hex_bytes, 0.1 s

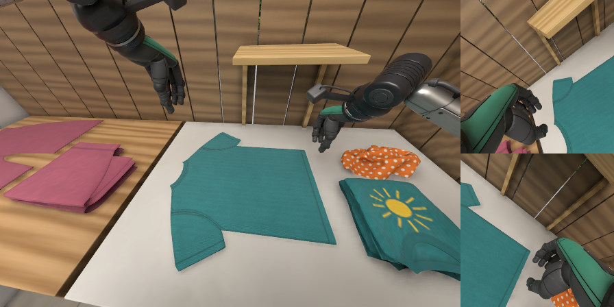R 247 278 351, -1 100 -1, 14 1 99, 30, tips 15 24 125, 21 69 125, 4 69 125, -12 70 122, -27 72 109. L -135 142 343, 0 100 0, -14 0 -99, 29, tips 15 -25 124, 21 -69 125, 4 -69 125, -12 -70 122, -27 -72 109. Base. Camera 1193, -3 66 75, 100 4 0

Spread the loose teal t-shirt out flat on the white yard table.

80E832838800800800AF980080080080080080080080080080080080080080080083378F8CD800800800B08800800800800800800800800800800800800800800800800800800
